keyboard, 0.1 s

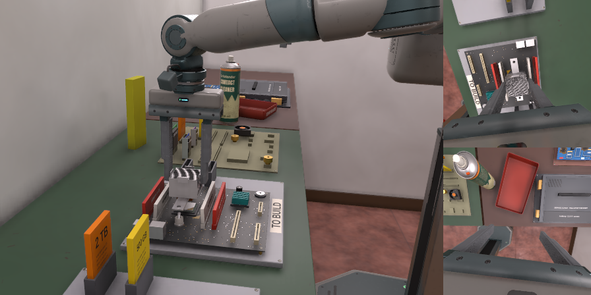R 247 140 1632, 0 100 0, 27 0 96, 128. L -57 317 752, 0 100 0, -99 0 15, 58. Base. Camera 411, 1 33 95, 100 -3 0

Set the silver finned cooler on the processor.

L> f1 x6
